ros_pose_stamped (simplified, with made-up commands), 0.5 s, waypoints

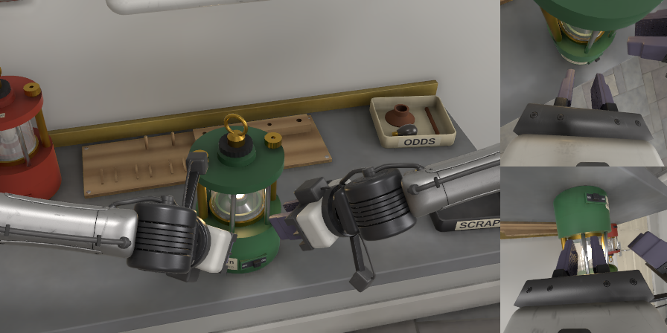R 89 -53 107, 59 50 -63, -64 77 0, 24. L 61 64 109, 55 -39 -74, -58 -82 0, 30. Base. Camera -558 140 786, 74 -16 -65, -21 -98 0
right_pose: {position: {x: 0.0885, y: -0.0528, z: 0.1070}, orientation: {x: -0.310, y: 0.849, z: 0.146, w: 0.402}}
right_gripper: {position: 0.0243}
left_pose: {position: {x: 0.0612, y: 0.0645, z: 0.1094}, orientation: {x: 0.889, y: -0.283, z: 0.342, w: 0.109}}
left_gripper: {position: 0.0300}
base: {forward: 0.0000, left: 0.0000, turn_left: 0.000}

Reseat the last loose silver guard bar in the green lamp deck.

right_pose: {position: {x: 0.1109, y: -0.1241, z: 0.1180}, orientation: {x: -0.515, y: 0.756, z: 0.227, w: 0.335}}
right_gripper: {position: 0.0518}
left_pose: {position: {x: 0.0969, y: 0.0345, z: 0.1093}, orientation: {x: 0.910, y: -0.208, z: 0.350, w: 0.081}}
base: {forward: -0.0001, left: 0.0000, turn_left: 0.000}
